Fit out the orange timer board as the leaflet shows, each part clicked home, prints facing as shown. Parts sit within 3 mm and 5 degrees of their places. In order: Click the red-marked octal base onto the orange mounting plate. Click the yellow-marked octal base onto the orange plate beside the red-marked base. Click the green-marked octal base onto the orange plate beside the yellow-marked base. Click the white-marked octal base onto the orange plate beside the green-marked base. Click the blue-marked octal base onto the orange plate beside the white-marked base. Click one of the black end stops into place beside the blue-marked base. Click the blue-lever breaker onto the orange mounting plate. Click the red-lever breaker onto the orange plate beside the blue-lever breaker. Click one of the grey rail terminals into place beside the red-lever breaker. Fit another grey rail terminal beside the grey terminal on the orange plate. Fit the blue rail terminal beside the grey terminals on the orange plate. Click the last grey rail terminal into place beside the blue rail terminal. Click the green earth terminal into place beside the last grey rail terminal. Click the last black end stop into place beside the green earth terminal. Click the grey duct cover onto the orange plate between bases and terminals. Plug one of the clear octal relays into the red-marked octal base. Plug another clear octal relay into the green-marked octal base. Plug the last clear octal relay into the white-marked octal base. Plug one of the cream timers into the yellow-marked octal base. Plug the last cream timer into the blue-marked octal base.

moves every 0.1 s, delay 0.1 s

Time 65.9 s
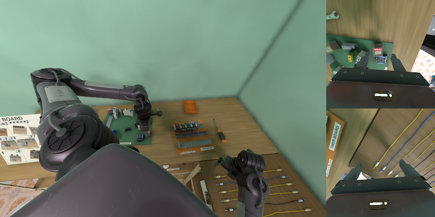C548 R587666279500600500572500431110e548627199 L472654338501600501505501400062e407555317 E543548

L479499494
L489500496
L495500498
hold
hold
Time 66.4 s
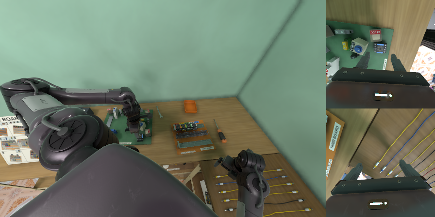C548 R587666279500600500572500431110e548627199 L465654336500600501505501400062e402555310 E543548

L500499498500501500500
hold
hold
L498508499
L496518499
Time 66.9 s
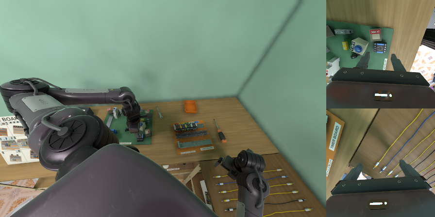C548 R587666279500600500572500431110e548627199 L465656336500600500504500400062e403555311 E543548

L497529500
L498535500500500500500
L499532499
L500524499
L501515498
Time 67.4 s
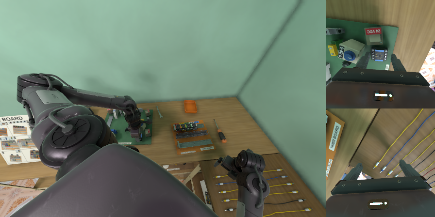C548 R587666279500600500572500431110e548627199 L464671336500600500504500400062e409555319 E543548

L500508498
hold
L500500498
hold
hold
